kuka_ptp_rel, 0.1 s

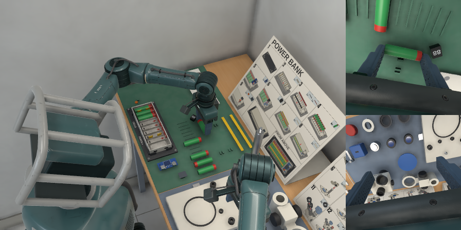R joints 141 42 -109 104 -51 98 -122, 377 -178 270, 0 0 -100, 0 100 0, 110. L joints 83 53 -81 92 86 -94 39, 499 293 30, 0 1 -100, 0 100 1, 64. Torso joints 248. Base. Camera 85 -511 1125, 23 61 -76, 93 -36 -1

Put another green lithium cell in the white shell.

L: PTP_REL {A1 0.56, A2 1.64, A3 0.53, A4 1.97, A5 0.71, A6 -0.92, A7 -2.65}
L: GRIP(54.8)
